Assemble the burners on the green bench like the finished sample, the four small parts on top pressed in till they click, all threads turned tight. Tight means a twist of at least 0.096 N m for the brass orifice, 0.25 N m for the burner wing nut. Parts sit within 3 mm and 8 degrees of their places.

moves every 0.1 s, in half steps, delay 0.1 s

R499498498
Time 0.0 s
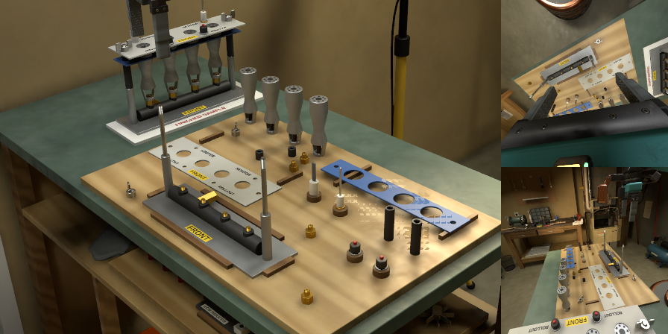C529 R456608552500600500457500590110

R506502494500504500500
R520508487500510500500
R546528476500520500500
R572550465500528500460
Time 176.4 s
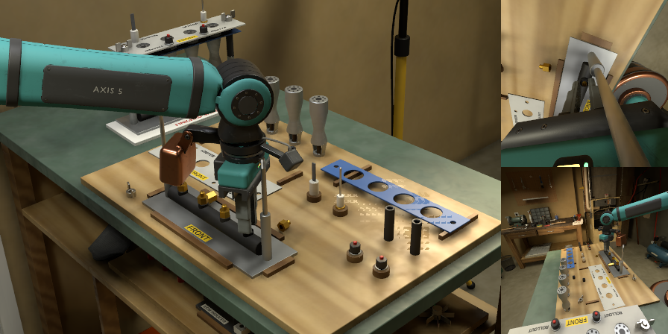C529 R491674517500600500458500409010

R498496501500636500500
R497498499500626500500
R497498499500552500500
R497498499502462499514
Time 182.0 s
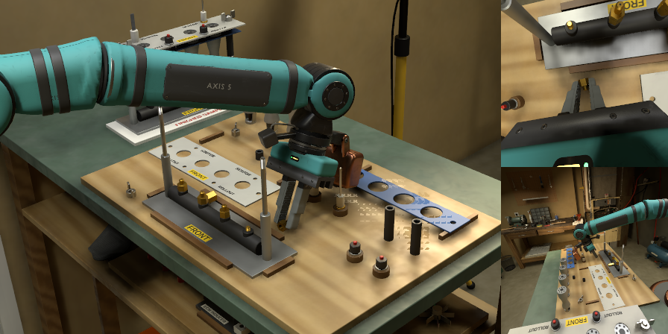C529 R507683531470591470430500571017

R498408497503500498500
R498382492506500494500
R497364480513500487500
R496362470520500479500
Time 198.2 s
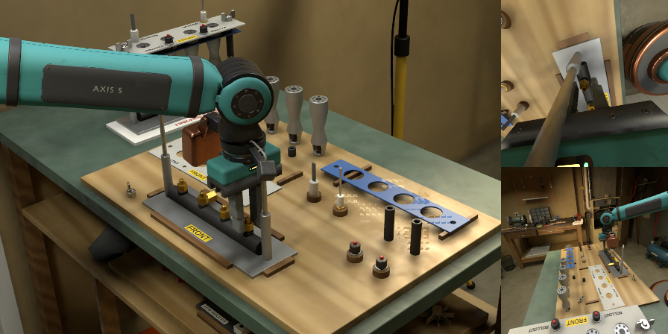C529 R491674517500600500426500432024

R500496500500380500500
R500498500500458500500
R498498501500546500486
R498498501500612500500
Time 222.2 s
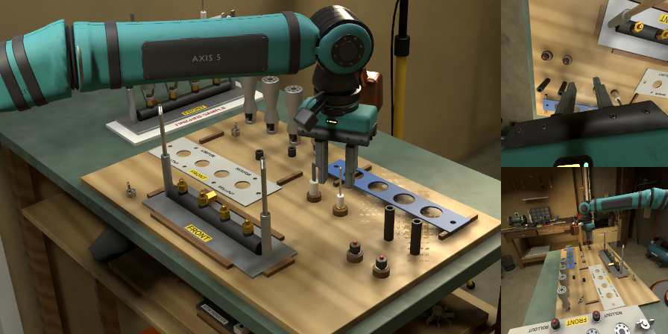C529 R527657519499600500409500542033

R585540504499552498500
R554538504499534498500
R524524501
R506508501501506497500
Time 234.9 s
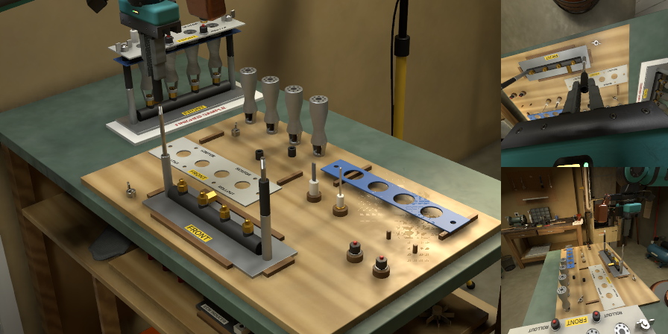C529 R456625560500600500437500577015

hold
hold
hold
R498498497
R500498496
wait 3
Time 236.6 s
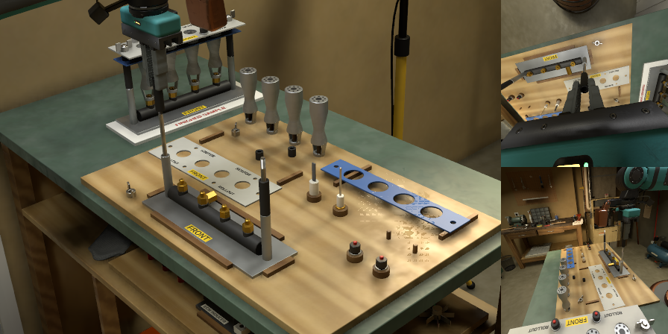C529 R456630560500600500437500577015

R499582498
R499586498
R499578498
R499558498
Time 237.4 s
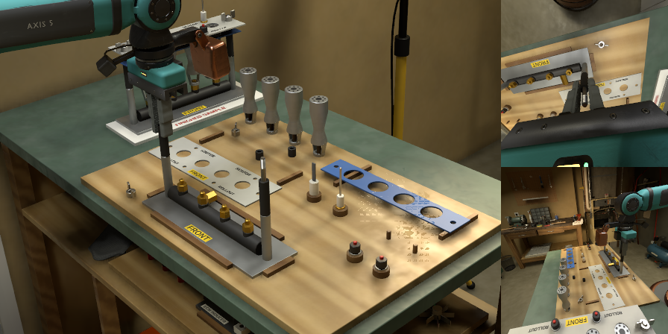C529 R456651560500600500437500577015

R497500499500500500515
hold
hold
hold
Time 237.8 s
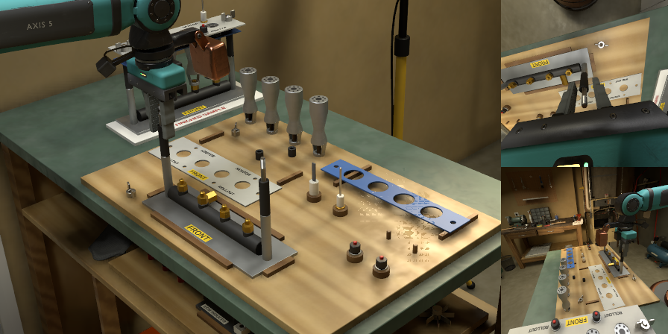C529 R456652560500600500437500577030

R499492498
R499472498
R499448498
R503426498
R517416497
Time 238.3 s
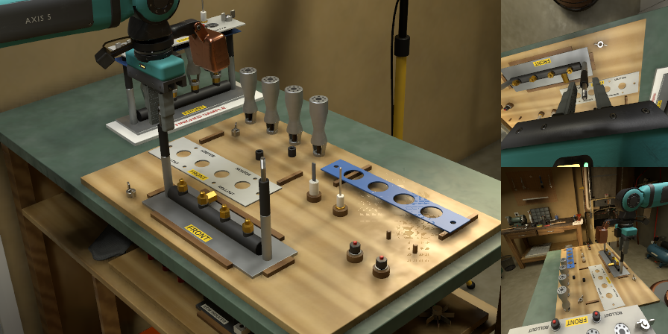C529 R456646560500600500437500577030

R552430494
R591454491500500500520
R626486488
R643508485
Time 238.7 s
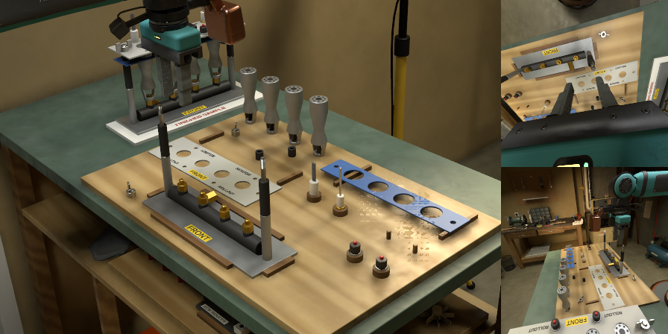C529 R463636559500600500437500577042

R649524484
R649532484
R648538485
R647544483
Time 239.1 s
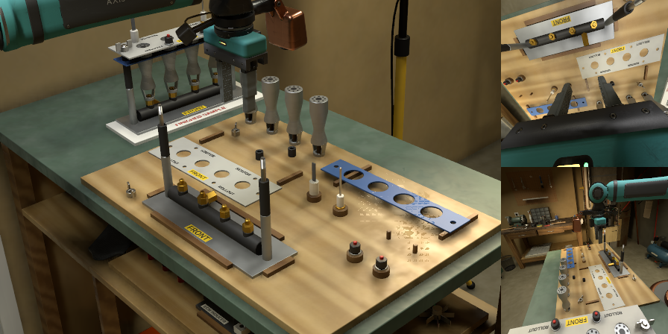C529 R489639557500600500437500577050

R645548484
R643552485
R640556484
R637562486
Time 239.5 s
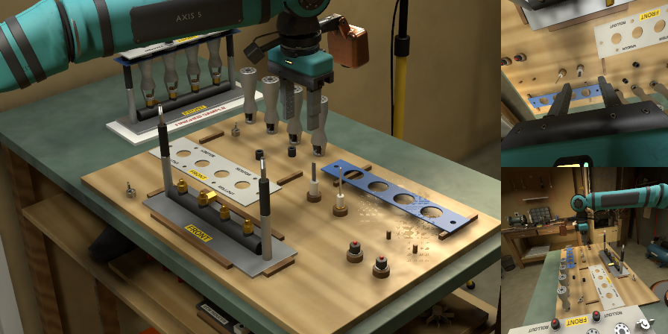C529 R519648555499600500437500577050

R634568486
R628574487
R617580487
R597580490
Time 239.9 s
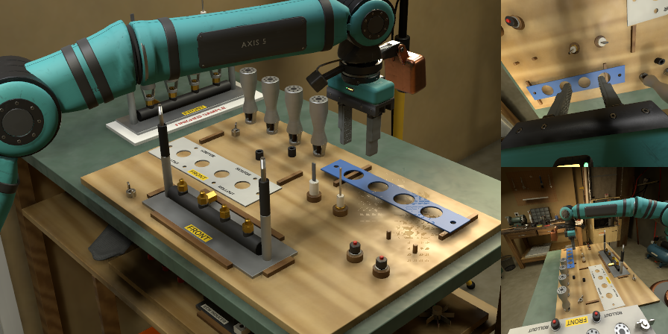C529 R540659552500600500437500577050

R566570493
R537554496
R512530500
hold
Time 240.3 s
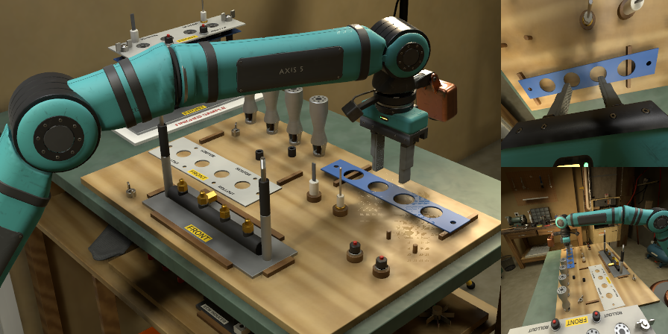C529 R555673551500600500437500577050

R498500501
hold
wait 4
R497496502
hold
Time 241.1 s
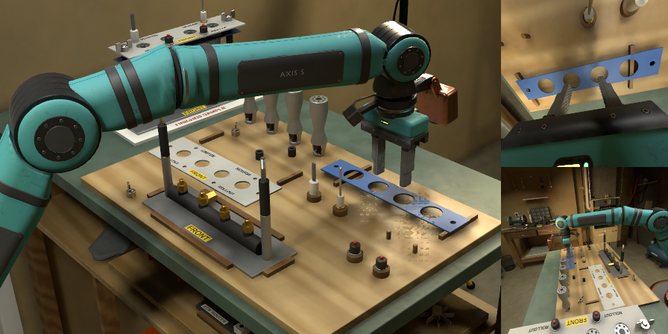C529 R555675551500600500437500577050

hold
hold
R498512501
R498526501
R497534502
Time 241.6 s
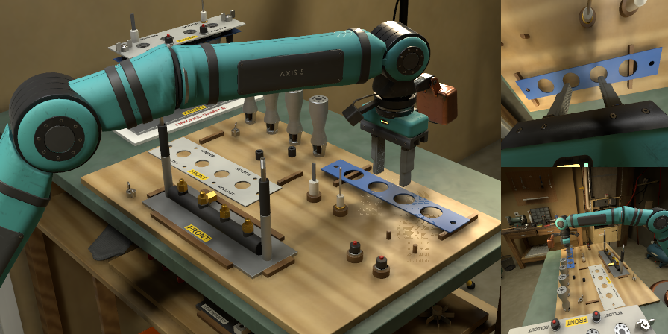C529 R555675551500600500437500577050

R496532500
R497524499
R497520499
hold
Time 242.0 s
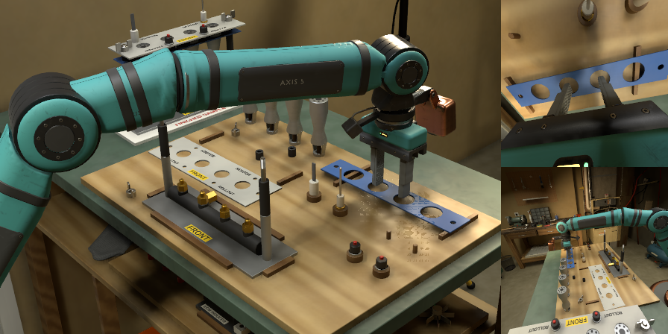C529 R555681551500600500437500577050

hold
R498498501
R498498501500500500460
R498498501500500500460
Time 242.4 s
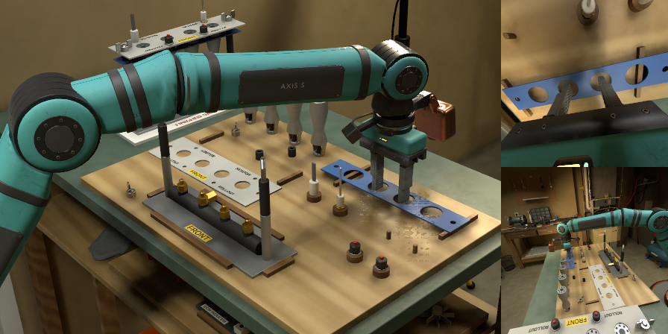C529 R555683551500600500437500577050

R498496501500500500460
R497496499500500500475
hold
hold
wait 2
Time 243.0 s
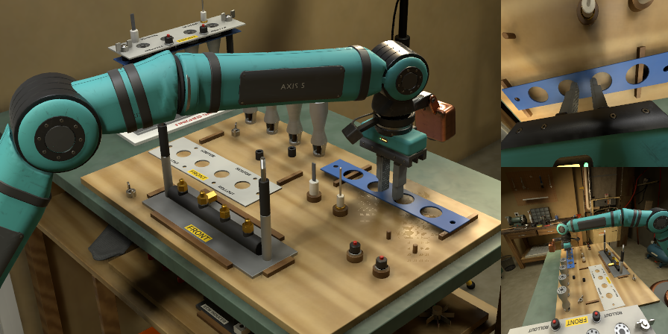C529 R555683551500600500437500577022

R494472499
R487444498
R463410492
R433390487
R408384479
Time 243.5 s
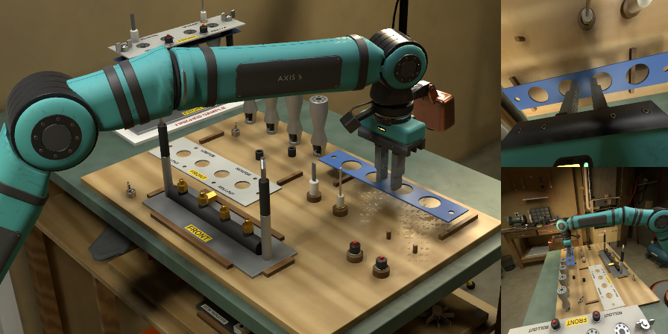C529 R553676551500600500437500577022

R389386476
R381400474
R374408474
R370416472
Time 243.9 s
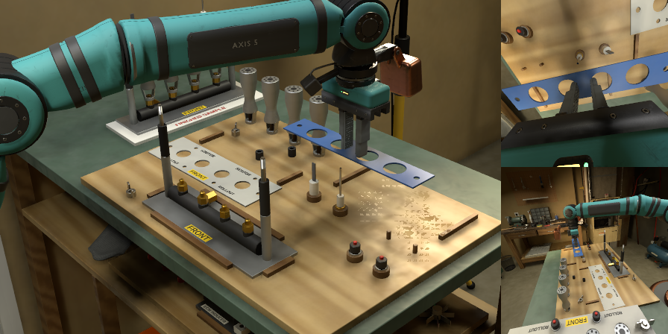C529 R535657547500600500437500577022

R365422470
R362428470
R361432468
R359440469
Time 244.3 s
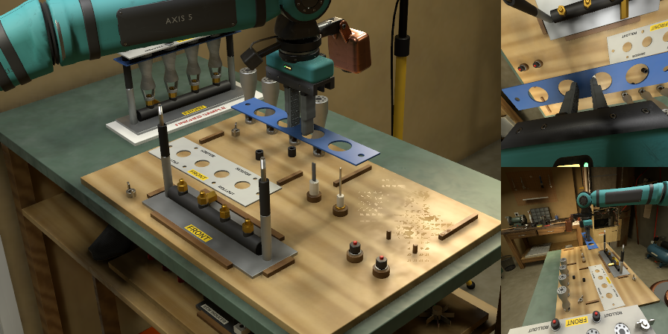C529 R512643542500600500437500577022

R359448469
R373464472
R392478477
R427498484
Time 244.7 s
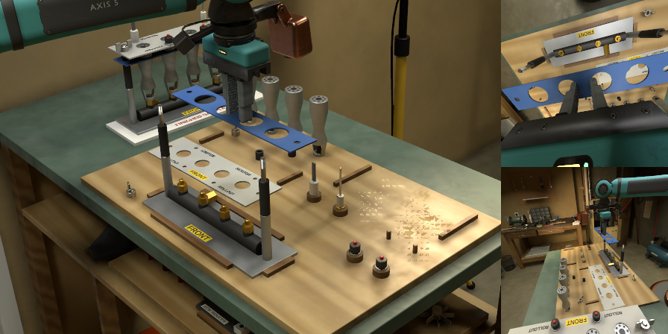C529 R487634536500600500437500577022

R454512490
R481514495
R492510498
hold
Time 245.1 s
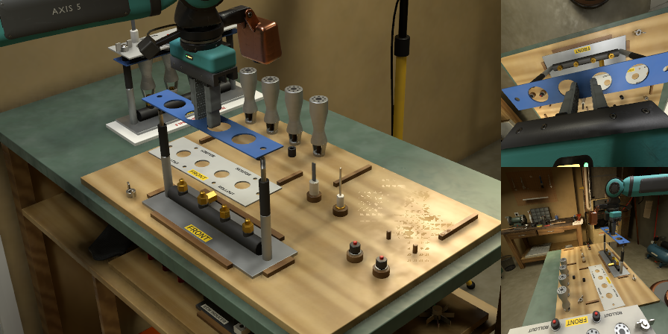C529 R477636534500600500437500577022

hold
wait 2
R497498499
R497502499
R497506499
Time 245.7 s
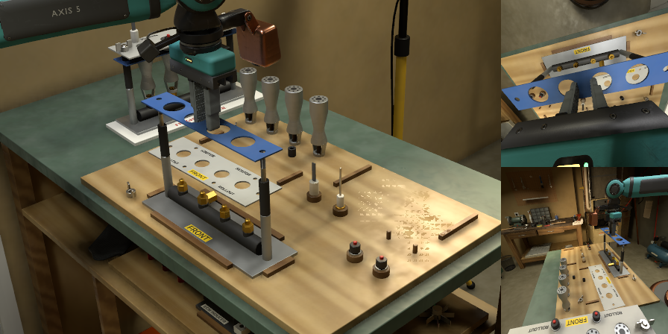C529 R477636534500600500437500577022

R497508499
R497508499
R499508498
R500508500
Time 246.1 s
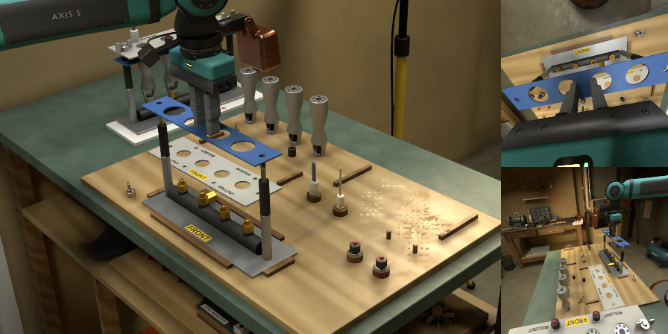C529 R477638534500600500437500577022

R500508500
R498508501
R497508499
R497508499
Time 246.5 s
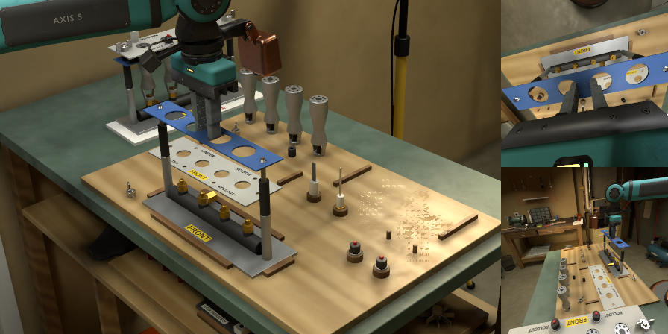C529 R477641534500600500437500577022

R497508499
R497508499
R497508499
R497508499
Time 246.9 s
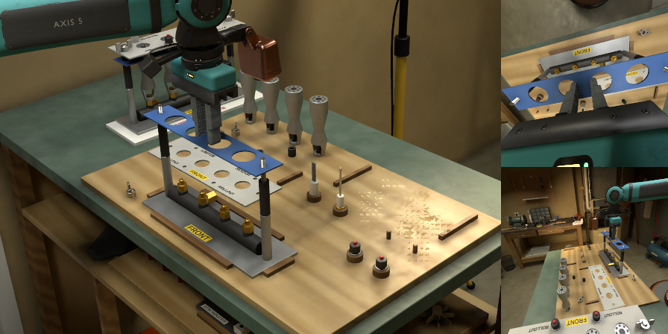C529 R477643534500600500437500577022

R499508498
R499508498
R499508498
R497508499
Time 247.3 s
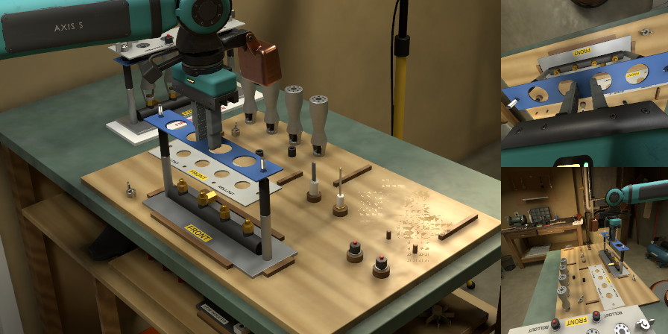C529 R477645534500600500437500577022

R497508499
R497508499
R497508499
hold
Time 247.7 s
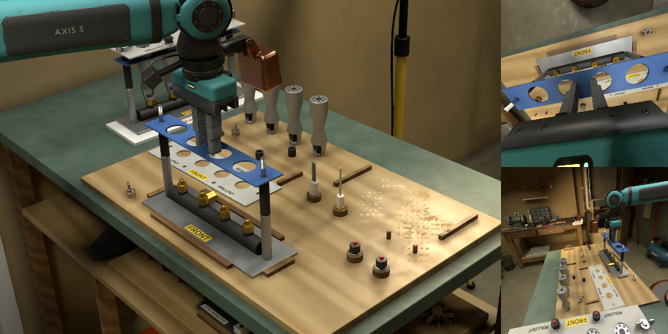C529 R477647534500600500437500577022

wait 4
R499500498
hold
hold
R497496499
hold
hold
hold
R497498499500500500527
hold
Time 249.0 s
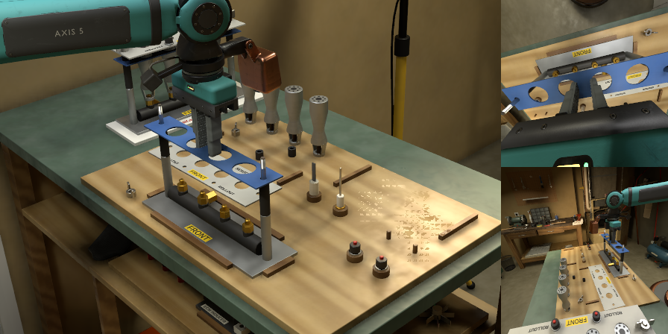C529 R477648534500600500437500577022

hold
R500498500
R501492502
R505476504
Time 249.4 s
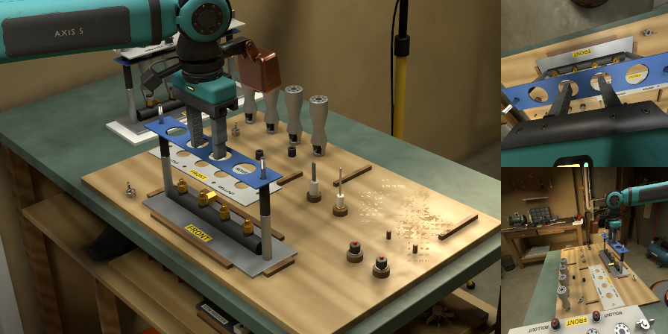C529 R477648534500600500437500577049

R516464518499504498500
R539458549499512498500
R562466579500520500503
R582476603500526500500
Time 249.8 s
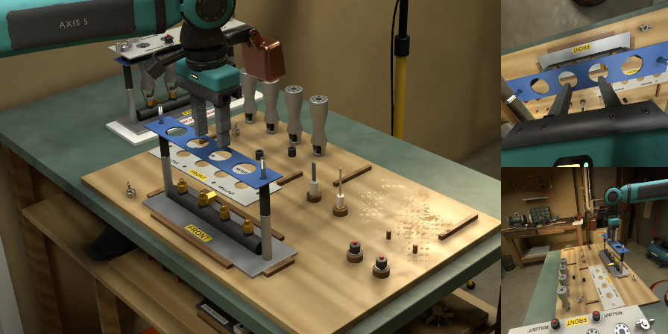C529 R480643537500600500439501579049

R590486612500528500500
R592494620500528500500
R594502619500528500500
R594508619500528500500
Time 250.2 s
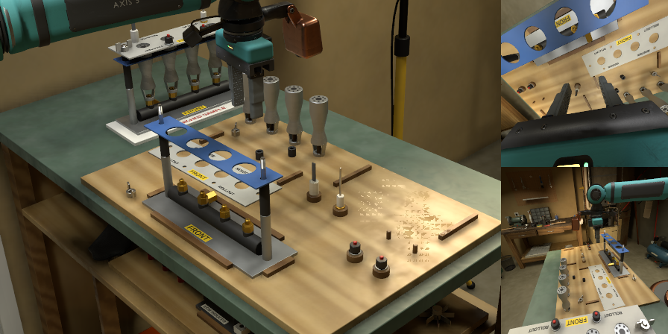C529 R493640553500600499450501587052

R593514617502528499500
R593518617502528499500
R591526613502528499500
R584534606500526500500
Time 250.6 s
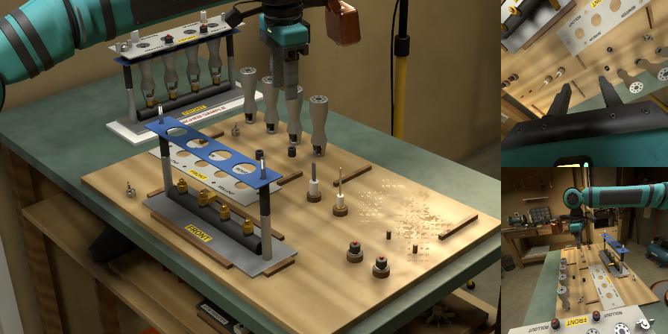C529 R510641575500600499466501594052

R569538586500522500500
R547538561502516499500
R527532533
R510518513502504499500
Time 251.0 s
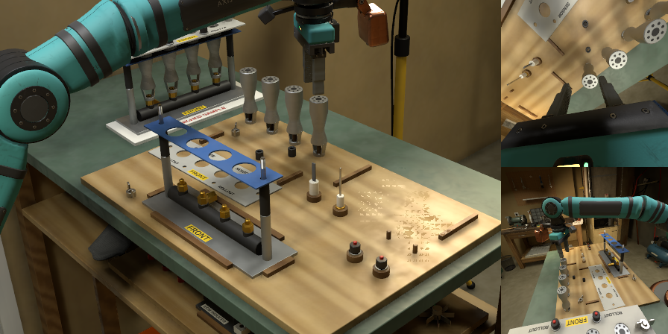C529 R524648593500600499481501598052

hold
hold
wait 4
R500496496
hold
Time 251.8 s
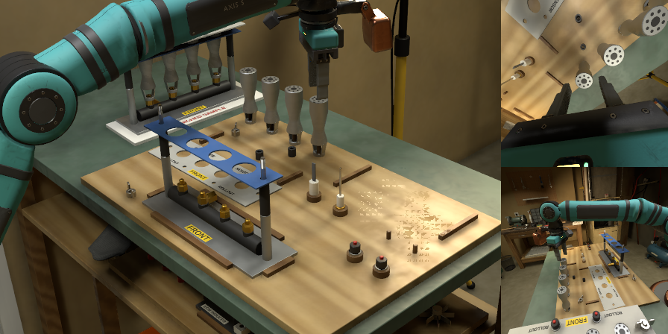C529 R527651596500600500484500599052

hold
hold
R499516498
R499532498
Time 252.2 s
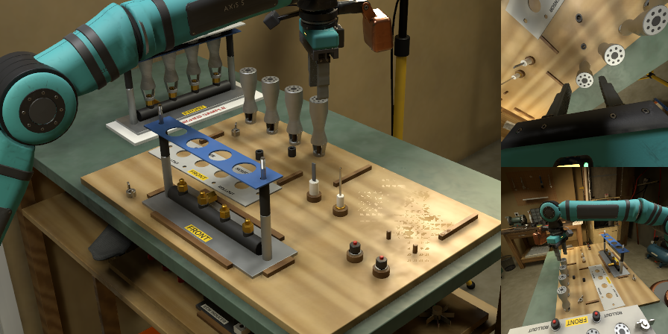C529 R527651596500600500484500599052

R499540498
R497532499
R497518499
hold
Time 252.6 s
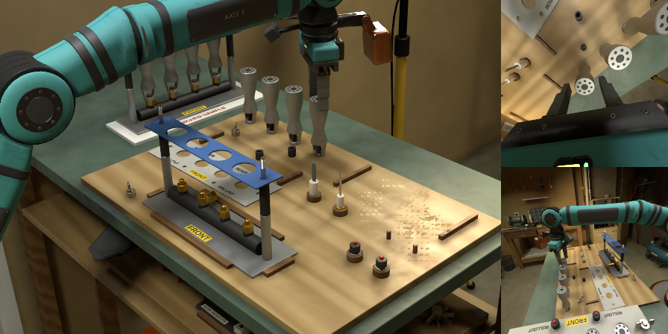C529 R527658596500600500484500599052

R499500498
R499498498500500500460
R499498498500500500460
R499498498500500500460
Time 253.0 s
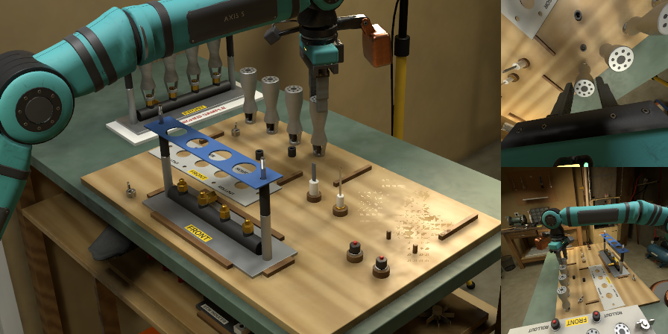C529 R527658596500600500484500599035

R499498498500500500490
R499498498500500500490
R499498498500500500490
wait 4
R499474498
R495450496
R480424486
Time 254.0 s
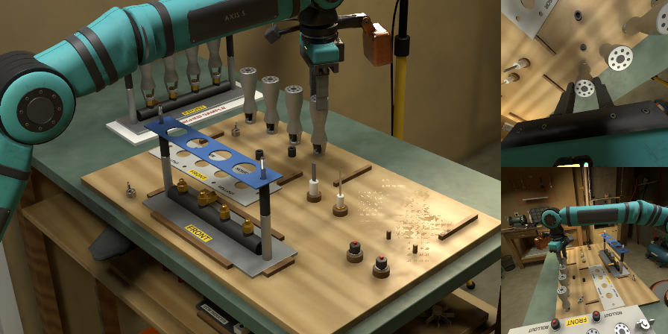C529 R527657596500600500484500599034

R459414471
R431410453
R409410436
R394416427
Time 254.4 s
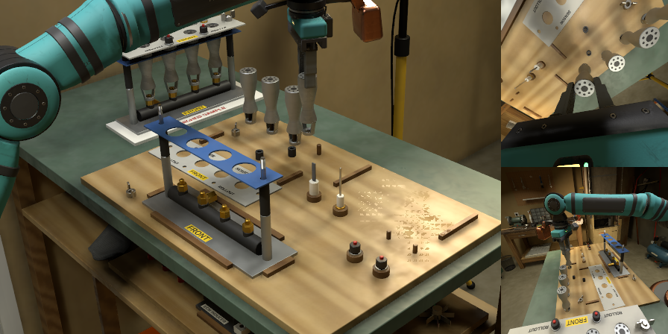C529 R519643591500600500484500599034

R388420421
R386426422
R385430420
R383434419
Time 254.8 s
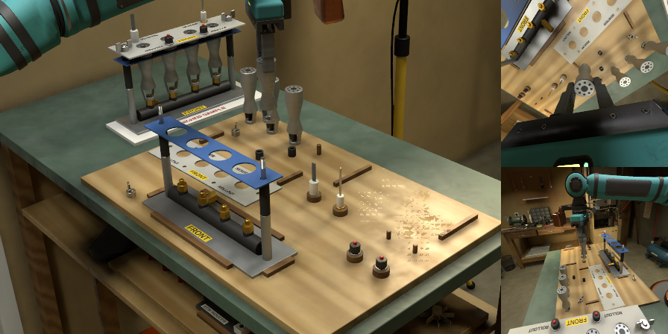C529 R500629577500600500484500599034

R382438418
R379444417
R382450418
R391464426
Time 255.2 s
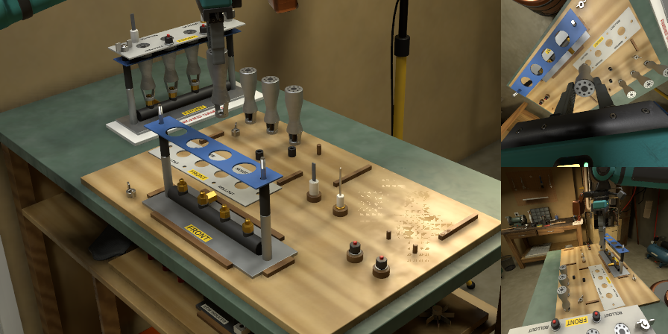C529 R482620564500600500484500599034

R410478438
R439500458
R463514474
R483516487
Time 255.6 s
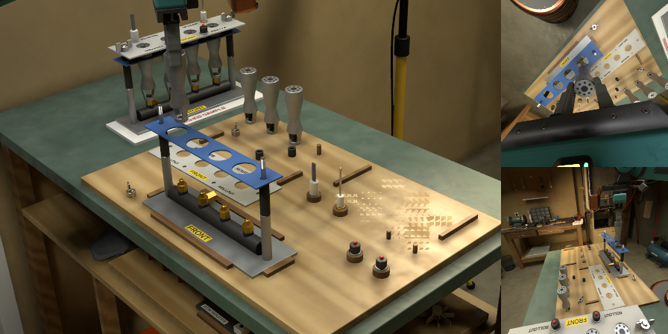C529 R464616552500600500484500599034

hold
R496500498
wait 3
R498502501
R498506501
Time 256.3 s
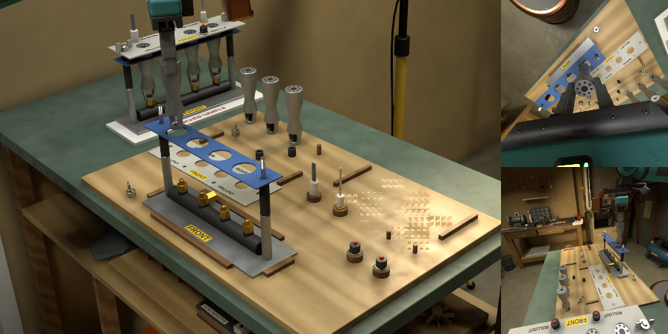C529 R463618551500600500484500599034

R498510501
R497510499
R497510499
R497514499
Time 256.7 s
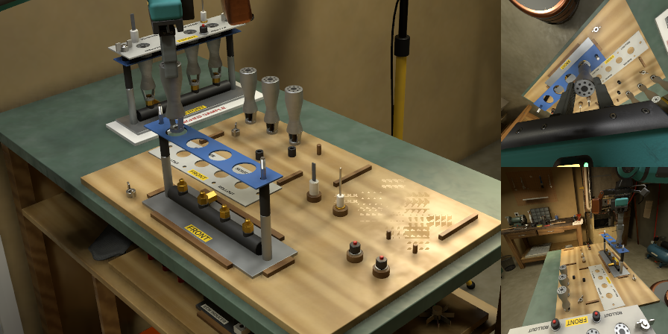C529 R463620551500600500484500599034

R499526498
R499544498
R499566498
R497584499
